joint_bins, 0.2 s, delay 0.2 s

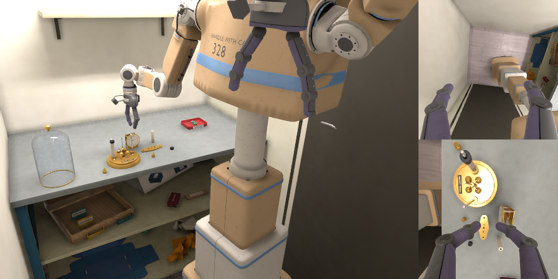R joints 9 17 96 80 -62 -102 58, 101 -628 945, 0 1 -100, -4 -100 -1, 26, tips 0 -22 146, 0 21 146. L joints 150 37 -123 109 -84 45 -120, 332 307 1368, 0 0 -100, 0 -100 0, 126, tips 0 75 146, 0 -74 147. Torso joints 731. Base. Camera 705 601 1507, -60 -68 -43, -76 65 4

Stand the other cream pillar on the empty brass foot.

101 138 127 101 141 157 117 53 128 128 128 128 128 128 128 128 128 128 128 128 128 255 128 128 128 128 128 128 128 128 128 128
